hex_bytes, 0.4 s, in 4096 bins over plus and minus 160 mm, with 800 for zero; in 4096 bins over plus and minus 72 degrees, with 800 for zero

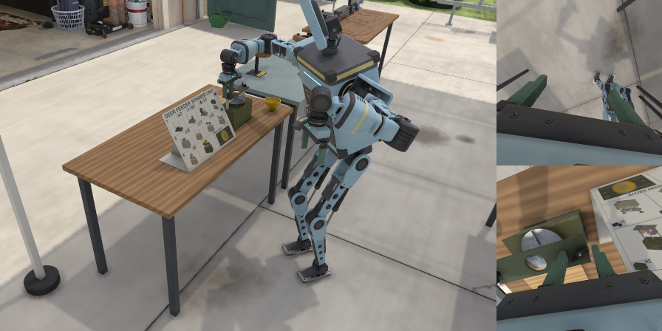R -63 926 2079, 0 100 0, -55 0 -84, 44. L 263 753 1220, 0 100 0, -34 0 94, 110. Base. Camera 1134, 3 55 83, 100 -5 0

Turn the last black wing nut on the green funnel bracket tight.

8008008007FC7FF2CA9A1800800800800800800000800800800
